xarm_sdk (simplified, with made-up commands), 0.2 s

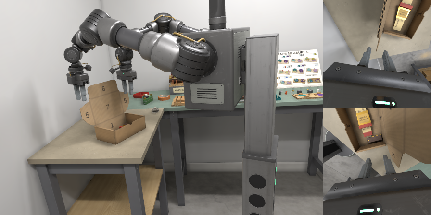R 583 -84 1084, 4 0 -100, 99 -14 4, 34. L 682 162 1115, 5 -1 -100, -99 15 -5, 34. Base. Camera -197 921 1365, 48 -83 -30, -88 -47 -10
right.set_servo_cartesian([582.5, -84.2, 1084.4, 177.5, -0.4, 81.8])
right.set_gripper_position(266)
left.set_servo_cartesian([682.2, 161.6, 1115.4, -177.1, 0.0, -98.5])
left.set_gripper_position(261)
base.move(0.0, 0.0, 0.0)

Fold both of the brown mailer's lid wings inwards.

right.set_servo_cartesian([615.5, -112.4, 1111.4, 177.3, 0.0, 81.8])
left.set_servo_cartesian([682.2, 162.9, 1115.1, -177.1, -0.1, -98.5])
base.move(-0.1, 0.0, 0.0)
